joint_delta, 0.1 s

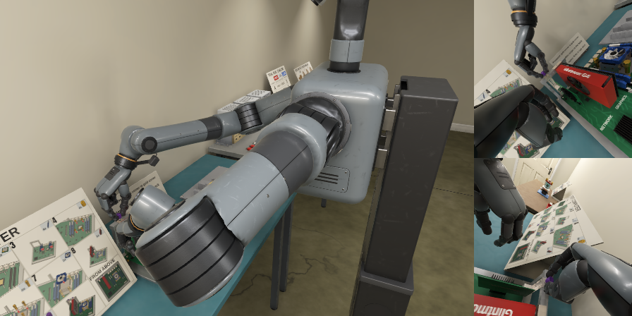R joints 61 10 -58 67 64 -57 -11, 598 163 156, -3 0 -100, 35 94 -2, 1, tips 18 34 124, 24 57 125, 6 44 65, -13 42 58. L joints 17 87 -57 132 21 -38 63, 456 241 129, 0 0 -100, -95 31 0, 20, tips 16 -29 123, 25 -65 125, 6 -65 125, -13 -41 67. Torso joints 777. Base. Camera -33 741 702, 37 -83 -43, -91 -41 0

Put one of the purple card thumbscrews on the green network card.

R498497497493498503498499t502507498i499493497m500500500r500500500 L500500500500500499500499t500500500i500500500m500500500r500500500 B500500500
